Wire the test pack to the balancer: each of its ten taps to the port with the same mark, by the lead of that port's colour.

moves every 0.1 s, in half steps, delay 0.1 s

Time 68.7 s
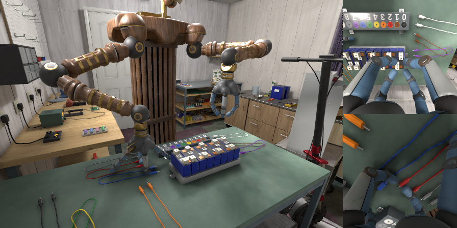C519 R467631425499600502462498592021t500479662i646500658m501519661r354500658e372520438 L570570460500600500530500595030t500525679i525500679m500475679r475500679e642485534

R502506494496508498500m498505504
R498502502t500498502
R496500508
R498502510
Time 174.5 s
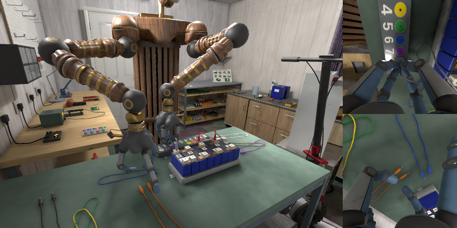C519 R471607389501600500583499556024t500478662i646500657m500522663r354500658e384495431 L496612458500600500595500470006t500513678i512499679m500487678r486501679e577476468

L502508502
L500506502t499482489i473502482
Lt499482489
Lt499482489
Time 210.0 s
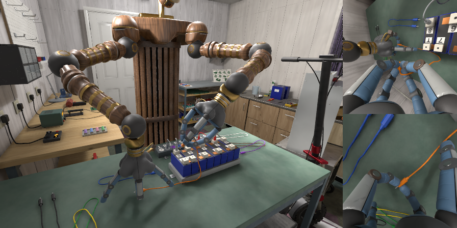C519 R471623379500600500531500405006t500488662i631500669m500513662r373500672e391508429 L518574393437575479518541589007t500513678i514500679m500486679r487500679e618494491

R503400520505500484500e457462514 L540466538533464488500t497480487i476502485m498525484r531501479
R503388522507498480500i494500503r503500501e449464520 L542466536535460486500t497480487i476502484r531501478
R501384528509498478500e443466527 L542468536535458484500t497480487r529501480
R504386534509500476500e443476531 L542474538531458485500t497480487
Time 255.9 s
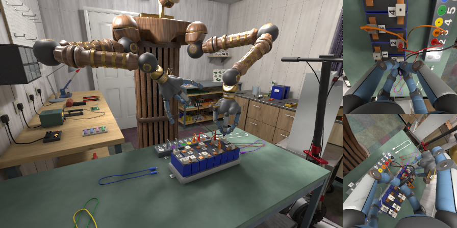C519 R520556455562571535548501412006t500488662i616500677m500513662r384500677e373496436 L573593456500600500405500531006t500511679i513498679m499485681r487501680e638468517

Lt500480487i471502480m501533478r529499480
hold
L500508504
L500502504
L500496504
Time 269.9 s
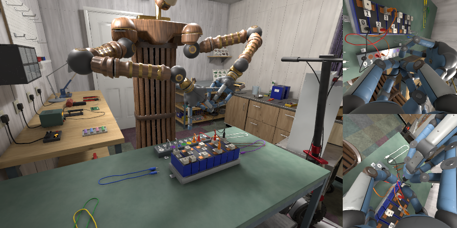C519 R551571473561571535549501413025t500478663i646500657m500522663r356500660e405505437 L558562477439571465491450414006t500513679i515500678m501487679r489500679e645460582

R443506475i504500496r499500499e445508515 L496498500t502485491i477501485m503524484r516497490
R432480467i495500505r499500499 L496500502498504496500t502486492i479501487m503522486r513497492
R428450465i492500508r497500497 L496508506493512488500t502486492i478501486e491470472
R424436464498500502500 L498516510489522476500t502486492m503523485e480444453
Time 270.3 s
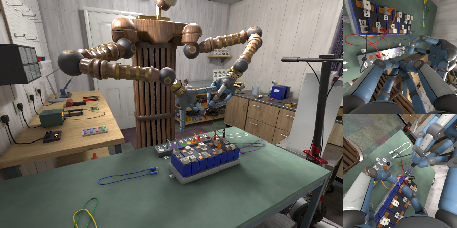C519 R538570467562570535548501412024t500478663i651500652m500522663r356500660e393507440 L558562478439572466488449415006t500513679i515500678m501487679r488500679e645461582

R416450456498500508500 L499526514486534467500t502486492e473438439
R409474448497502512500 L499530516484544461500t502485491i477501485m503525484r515497491e469444431
R407506440495502516500 L499532516484548459500t502483490i474501483m503527482r518497490e465446428
R405530438493502522500 L499534518486550459500t502481488i472500480m503530479r520497487e463454428
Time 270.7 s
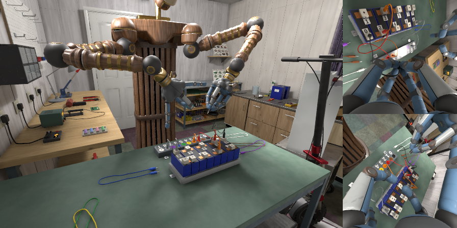C519 R520561455558575532547501412024t500478663i646500657m500522663r356500660e377499444 L558569481451583473453448429006t500513679i515500678m501487679r488500679e640449570

R405538438493504524500 L499534518488550461500t502481488i471500480m503531478r522498487e477488439
R405538438491504524500 L501534518492552462500t502481488m503530479e498526456
R405540438491504524500 L503536520494554462500t502481488i472501481r521498487e510556463
R407540440491506522500 L501536518496554464500t502481488e514572463
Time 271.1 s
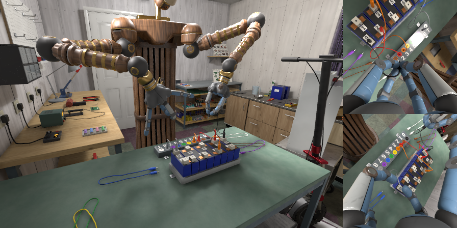C519 R499570440545585526544503410024t500478663i646500657m500522663r356500660e368492449 L559577485468593483416463459006t500513679i515500678m501487679r489500679e636445558

R407540440489506523500 L501534518498556466500i474500483m499528481r528500480e512576461
R405540438489504525500 L499534516503556468500e493550442
R405542438491504524500 L499534514505556470500e479528429
R407544438489506523500 L499536514507554472500e479536433
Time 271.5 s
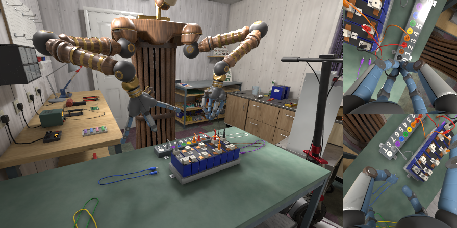C519 R478580426531593518540504409024t500478663i646500657m500522663r357500660e363487452 L560586488487599492401486500006t500513679i515500678m500487679r489501679e638459550

R409548440489506523500 L499542516509546476500e477538435
R411552444489504523500 L499550516507534484500e477534441
R415554444489504523500 L500554510504516492500e488536461
R419558448487506523500 L502548506502504498500t500482489i475500484m500527482r526499482e495540478
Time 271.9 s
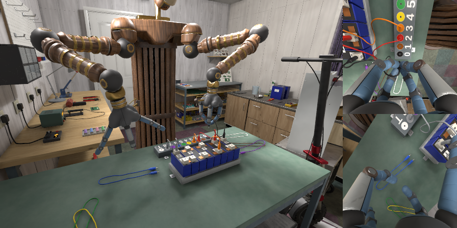C519 R457591411517598510536503407024t500478663i646500657m500522663r357500660e361484453 L560596491500600500405500530006t500513679i515500678m500487679r489501679e634466537

R424558452487506521500 L500524504t500486492i481500489m500521487r520499487
R434550457489504519500 L500504504
R448538468493504514500e516510489
R467524480494502510500e516502489
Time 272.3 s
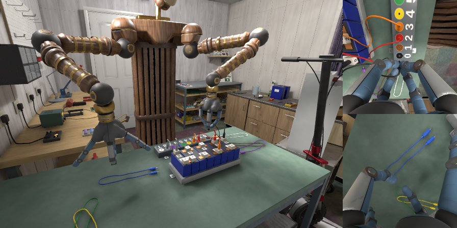C519 R441604400503600502533501405024t500478663i646500657m500522663r357500660e361486453 L560601491501600501405500531006t500513679i515500678m500487679r489501679e633471534

hold
R500500500
R502498504
hold
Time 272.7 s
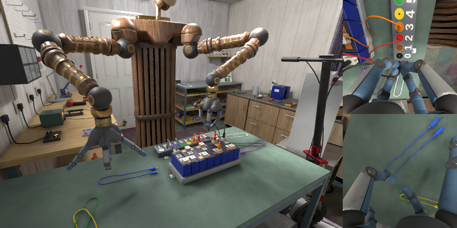C519 R438606397500600500532500405024t500478663i646500657m500522663r357500660e362486452 L560601491501600501405500530006t500513679i515500678m500487679r489501679e633471534

hold
hold
R504498502 L502500502
L504500502
hold
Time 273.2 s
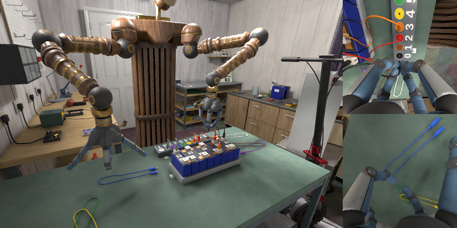C519 R438606398500600500532500405024t500478663i646500657m500522663r357500660e363486452 L560601491501600501405500530006t500513679i515500678m500487679r489501679e633471534

R502496504
L500498502
hold
L500510502
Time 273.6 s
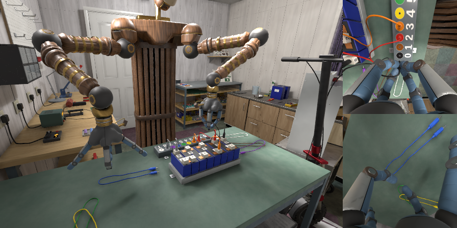C519 R438606398500600500532500405024t500478663i646500657m500522663r357500660e363486452 L561601491501600501405500530006t500513679i515500678m500487679r489501679e634471534

L500526502498500500500
L500534502
L498532502e497526488
L500528504
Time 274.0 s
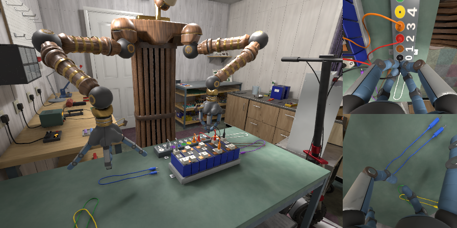C519 R438606398500600500532500405024t500478663i646500657m500522663r357500660e363486452 L561607491501600500405501530006t500513679i515500678m500487679r489501679e634475534

L498524504
L500518502498500502500
L500512502
L500510502
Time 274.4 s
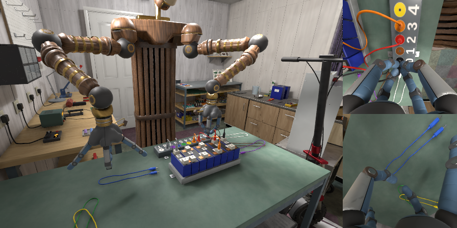C519 R438606398500600500532500405024t500478663i646500657m500522663r357500660e363486452 L560612491500600500405500530006t500513679i515500678m500487679r489501679e634480533

L500510502
Lt500484490i478500486m500523485r523499485
R500500502 Lt500482489i475500484m500526483r525499483
Lt500481488i473500482m500528481r528499481
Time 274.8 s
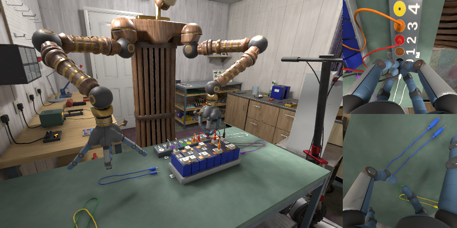C519 R438606398500600500532500405024t500478663i646500657m500522663r357500660e363486452 L560613491500600499405500530006t500513679i515500678m500487679r489501679e634482533

hold
L500502502
L500506502
L500512504
L500518504e496512492
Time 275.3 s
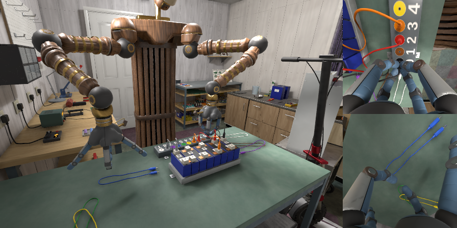C519 R438606398500600500532500405024t500478663i646500657m500522663r357500660e363486452 L560613491500600499405500530006t500513679i515499678m500487679r489501679e634482533

L500522502
L500528502e498532496
L502530502e504542504
L502528502500500500500e504538506
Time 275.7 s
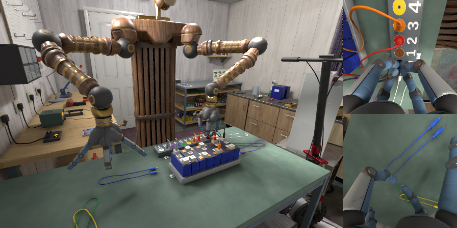C519 R438606398500600500532500405024t500478663i646500657m500522663r357500660e363486452 L560616491500600499405500530006t500512678i515499678m500487679r489501679e634484533

L502528502
hold
hold
L502516502
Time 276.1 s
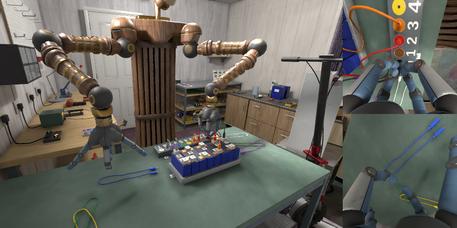C519 R438606398500600500532500405024t500478663i646500657m500522663r357500660e363486451 L560616491500600499405501531005t500512678i515499678m500487678r489501679e635486534

L502506502
L502502502
L500500502
L500496502
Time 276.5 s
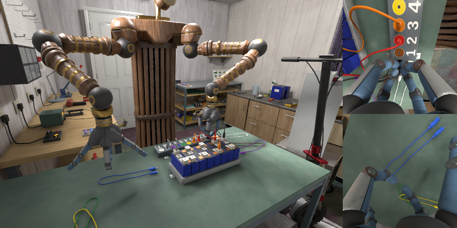C519 R438606398500600500532500405024t500478663i646500657m500522663r357500660e363486452 L560616491500600500405500531006t500512678i515499678m500487679r489501679e635486534

hold
L500496502
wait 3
Lt500486492i481501488m500521487r521499486
L500494502i481501489r520499487
hold
L500494502t500485491i479500488m500522487r522499486
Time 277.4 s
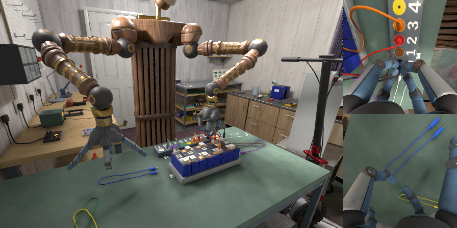C519 R438606398500600500532500405024t500478663i646500657m500522663r357500660e363486452 L560615491500600499405500530006t500513679i516499679m500487679r489501679e635486534

Li479500487
Lt500484490i478500486m500523485r523499485
R504496504 Lt500481488i474500483m500527482r527499481
R518480509500502500500 Li473500482m500529481
R537462516
R557446523500504500500
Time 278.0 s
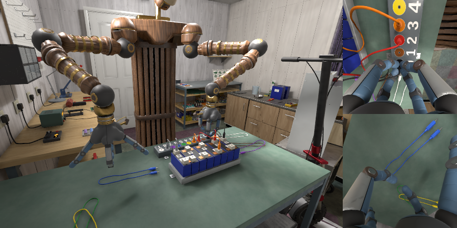C519 R441603399500600500531500405024t500478663i646500657m500522663r357500660e363485452 L560615491500600500405500530006t500513679i515499678m500487679r489501679e635486534

R573436529e539464478
R580442530500504502500
R578466530500504502500
R551524522
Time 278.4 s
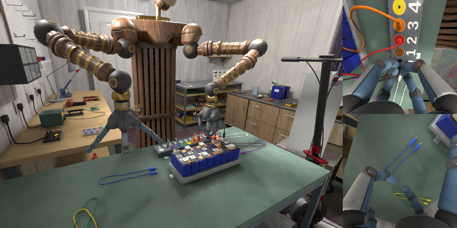C519 R457591405499600499528500404024t500478663i646500657m500522663r357500660e370477448 L560615491500600499405500530006t500513679i515499678m500487679r489501679e635486534

R518574509e529552481
R500580504e519554487
R498558502500500498500e514542491 Lt500482489i475500484m500526483r525499483
R498528502 Lt500480488i473500482m500528481r527499481
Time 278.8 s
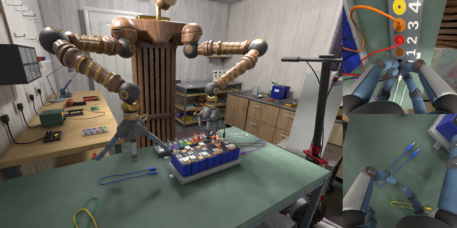C519 R461605407499600500528500404024t500478663i646500657m500522663r357500660e376485444 L560615491500600500405500530006t500513679i515499678m500487679r489501679e635486534

R500506504
hold
hold
hold
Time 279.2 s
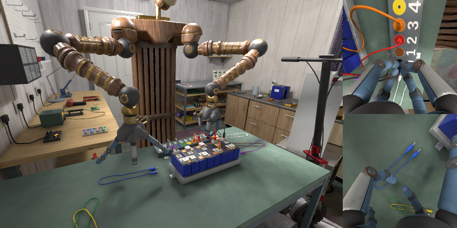C519 R461607407500600500528500404024t500478663i646500657m500522663r357500660e377487444 L560615491500600499405500530006t500513679i515499678m500487679r489501679e635486534

Lt500486491i480501487m500521486r520499487
R498498502 Li481501488m500521487
R496498502
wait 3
R500470502
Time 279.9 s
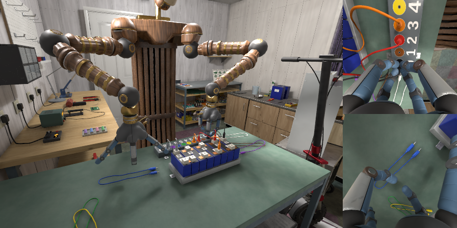C519 R461607407500600500528500404024t500478663i646500657m500522663r357500660e376487444 L560615491500600499405500530006t500513679i515499678m500487679r489501679e635486534

R498438502
R494416504500498500500e492450506
R488416505500490500500e486450511 Lt500485491i479500487m500522486r521499486
R486450505500466500500e488474509
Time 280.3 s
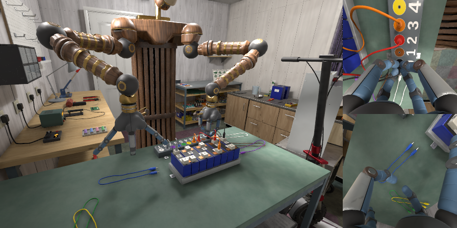C519 R460593407500600499530500404024t500478663i646500657m500522663r357500660e374480446 L560615491500600499405500530006t500513679i515499678m500487679r489501679e635486534

R482496507502444500500e492500504 Lt500486492i480500488m500521487r519499488
R478526505502434500500e492520502 Lt500485491i479501487m500522486r521499487
R476538505500432500500e490530502 Lt500486492i480501488m500521487r519499488
R474542507500434500500e492526502
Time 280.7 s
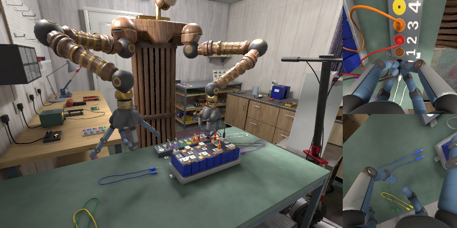C519 R456593407500600500567500425024t500478663i646500657m500522663r357500660e370477448 L560615491500600499405500530006t500513679i515499678m500487679r489501679e635486534

R474544509500434500500e492528502
R474542509500436500500e494524502
R476540509500440500500 Lt500484491i479500487m500522486r521499487
R480530507500454500500 Lt500486492i480500488m500521487r519499488
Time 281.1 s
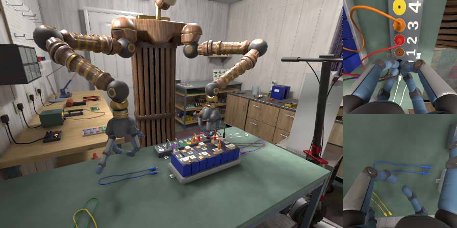C519 R450603409500600500594500467024t500478663i646500657m500522663r357500660e367482449 L560615491500600499405500530006t500513679i515500678m500487679r489501679e635486534

R488518505498468500500
R494508504498484500500
hold
R500498502
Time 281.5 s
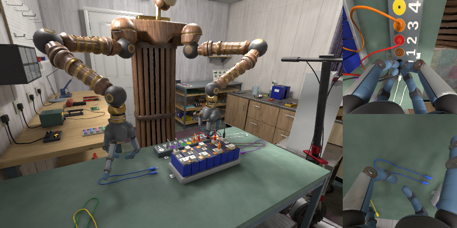C519 R448607409500600500599500487024t500478663i646500657m500522663r357500660e366485450 L560615491500600499405500530006t500513679i515499678m500487679r489501679e635486534

hold
R500504502 Lt500489494i485500491m500516491r515499491
R498528504 L500498502t500496498i495500497m500506497r505500497
R496554504 L500502502t500501500i501500500m500499500r499500500
R496566502e520542489 Lt500501500i501500500m500499500r499500500e496496492
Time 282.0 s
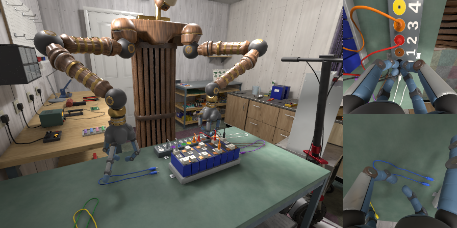C519 R448612409500600500599500487024t500478663i646500657m500522663r357500660e366487450 L560615491500600499405500531008t500514679i516499679m500486680r488501680e635486534

R498564500 L500500502t500502500i502500500m500498500r498500500
R498556500 L500484502t500502499i502500499m500498499r498500499
R500548504 L500466502t500506499i506500499m500494499r493500499
R500532504 L500456504t500509499i510500500m500490499r488499499
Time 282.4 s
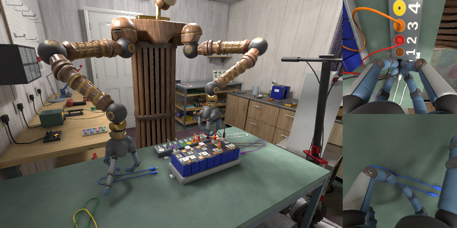C519 R447626409500600500599500487024t500478663i646500657m500522663r357500660e368497449 L560613491500600499405500530012t500516679i518499678m500484679r486501679e635484534

R500524504 L500454504t500508500i507501501m500492500r490499500
R500518502 L500440502i503501501e498450506
R500514502 L500422502e496434510
R500506502 L498410502i499500500e497428516
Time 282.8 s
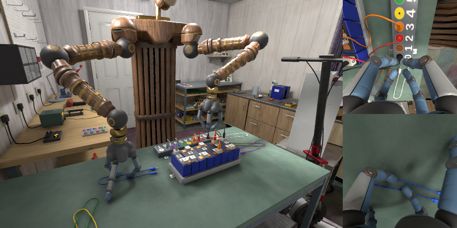C519 R447631409500600500599500486024t500478663i646500657m500522663r357500660e370502449 L560601491500600499405500530029t500525679i526500679m500476679r476500679e635476536

R500504502500498500500t500500501 L496406500e495428518
L488402495e489430513
R502502502500500500500 L477402489
Rt500499502 L477418489e496480508
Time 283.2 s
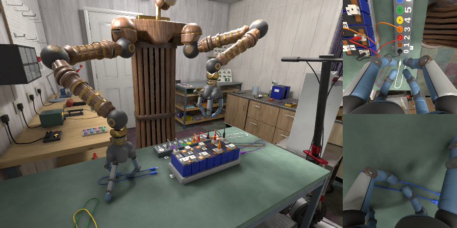C519 R447631409500600500599500487023t500479661i646500657m500522663r357500660e370502449 L558580490500600499405501530030t500525679i525500679m500476679r475500679e634459540

L484442493e506508508
R502502502t500499503 L492470496
hold
Rt500499503
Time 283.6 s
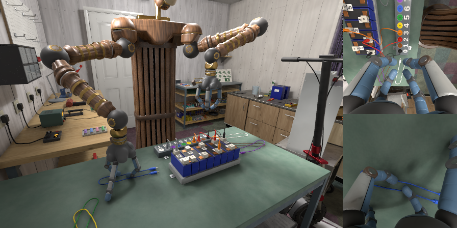C519 R447631409499600500599501487023t500479662i646500657m500522663r357500660e370502448 L555569489500600499405501530030t500525679i525500679m500476679r475500679e634455542

hold
Rt500498503
L500498502
hold
L500500502
hold
Rt500498503
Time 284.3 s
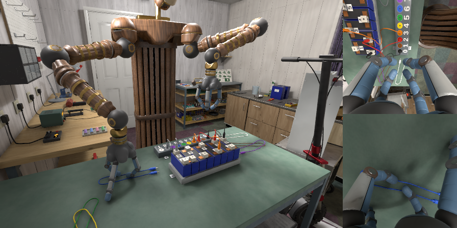C519 R447631409499600500599501487023t500479662i646500657m500522663r357500660e370502448 L555569489500600499405500530030t500525679i525500679m500476679r475500679e634456542

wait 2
Rt500499501m500495500r497500498
hold
Rm500495500
Rt500499501m500494500
Rm500495500
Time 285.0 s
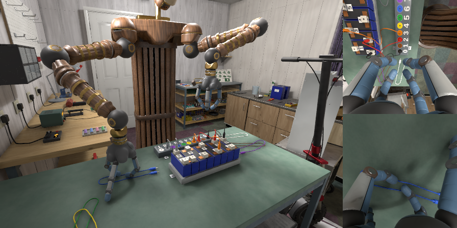C519 R447631409499600500599501487019t500479662i646500657m500517663r355500658e370502448 L555569489500600499405500530030t500525679i525500679m500476679r475500679e634456542

Rm500494500
Rt500499501m500494499
Rm500494499
Rm500495500
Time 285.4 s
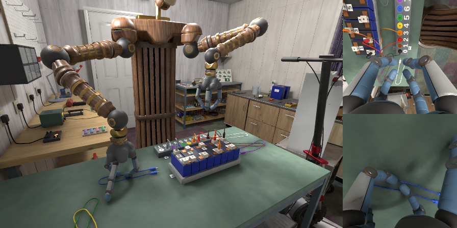C519 R447631409499600500599501487013t500478662i646500657m500511663r354500657e370502448 L555569489500600499405500530030t500525679i525500679m500476679r475500679e634456542

Rt500498501m500495501
Rt500498502m500494502
Rm500499499
Rt500502500i498500502m500496496r502500502
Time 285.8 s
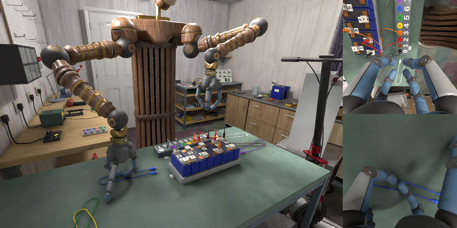C519 R447631409500600500599500487008t500477661i646500657m500505663r354500657e370502448 L555569489500600499405500530030t500525679i525500679m500476679r475500679e634456542

Rt500507497i493500506m500492491r507500506
Rt500510495i493500506m500487488
Ri492500506r508500506
Ri492500506m500492494r508500506
